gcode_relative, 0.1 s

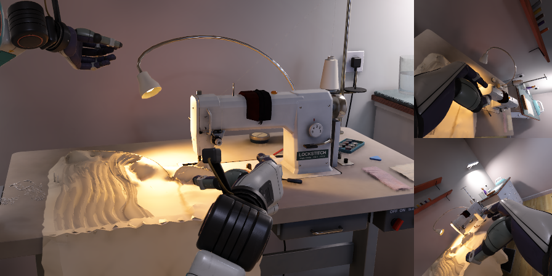R 539 -42 244, -2 99 -17, 99 4 13, 93, tips 15 -10 122, 21 103 119, 4 105 123, -13 105 119, -28 101 98. L 485 449 384, 98 -7 -16, 0 -91 41, 6, tips 15 -31 122, 21 -64 123, 5 -41 106, -11 -42 113, -23 -47 102. Camera 181 -726 532, 40 87 -29, 91 -41 1

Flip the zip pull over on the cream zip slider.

T2 G91 G1 X0.0 Y0.0 Z0.0 A0.0 B0.0 C0.0 S1.5
T2 M100 (middle) 1.4 3.2 -4.7
T2 M100 (ring) 0.4 3.2 -2.9
T2 M100 (little) 1.3 3.4 -3.1
